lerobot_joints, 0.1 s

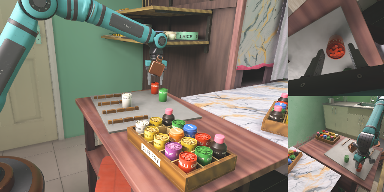R joints -4 26 83 0 71 113, 896 55 71, 0 0 -100, 94 -33 0, 54. Camera 332 -891 347, 44 84 -31, 89 -46 2
{"j1.pos": -3.8, "j2.pos": 25.9, "j3.pos": 83.0, "j4.pos": 0.0, "j5.pos": 71.0, "j6.pos": 112.9, "grip.pos": 49}

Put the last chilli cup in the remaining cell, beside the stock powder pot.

{"j1.pos": -3.9, "j2.pos": 26.1, "j3.pos": 83.0, "j4.pos": 0.0, "j5.pos": 70.7, "j6.pos": 113.0, "grip.pos": 33}
